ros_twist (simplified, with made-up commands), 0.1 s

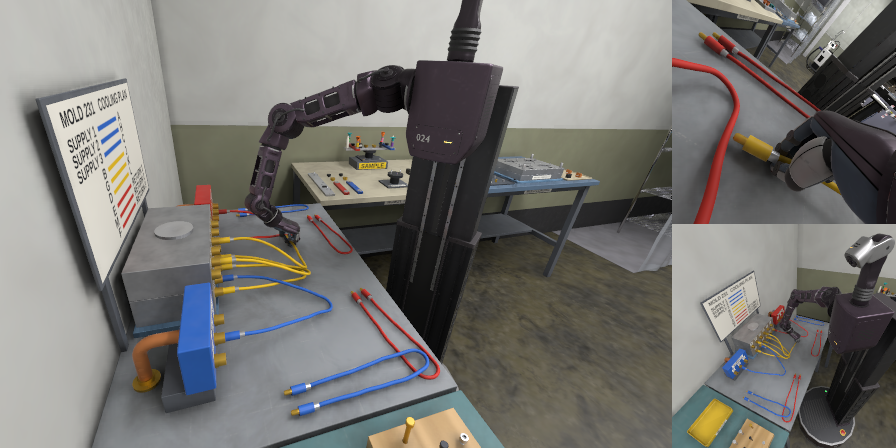R 185 -412 14, -10 -1 -99, -79 61 7, 0, tips 14 34 102, 20 43 105, 4 37 103, -8 34 51, -17 33 46. Base. Camera 909 234 572, -76 -49 -44, -57 82 7

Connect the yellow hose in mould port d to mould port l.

twist: {linear: {x: 0.068, y: 0.086, z: 0.070}, angular: {x: -0.25, y: -0.05, z: 0.00}}
gripper: {position: 0.000}
thumb: {thumb_x: 0.000, thumb_y: 0.000, thumb_z: 0.000}
index: {index_x: 0.004, index_y: -0.011, index_z: 0.002}
middle: {middle_x: 0.000, middle_y: 0.000, middle_z: 0.000}
ring: {ring_x: 0.000, ring_y: -0.001, ring_z: -0.011}
little: {little_x: -0.002, little_y: 0.000, little_z: -0.011}
cmd_vel: {linear: {x: 0.000, y: 0.000}, angular: {z: 0.00}}
